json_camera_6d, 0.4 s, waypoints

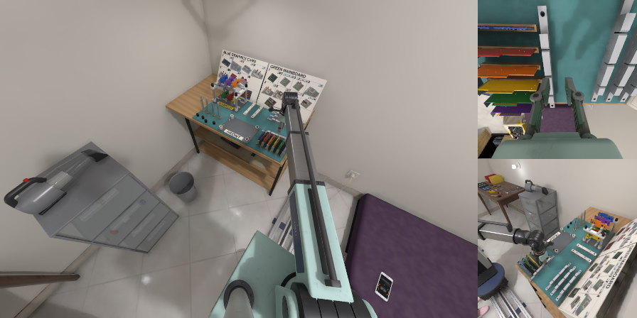R 276 -199 1052, 0 57 82, 50 -71 49, 28. Base. Camera 826, 0 -57 -82
{"arm": {"position": [0.276, -0.199, 1.052], "rotation": [-0.863, -0.414, 0.289, 0.505, -0.711, 0.490], "gripper": 0.028}, "base": [0.000, 0.000, 0.000]}

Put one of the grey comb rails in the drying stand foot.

{"arm": {"position": [0.275, -0.194, 1.055], "rotation": [-0.868, -0.407, 0.285, 0.497, -0.714, 0.492], "gripper": 0.028}, "base": [0.000, 0.000, 0.000]}
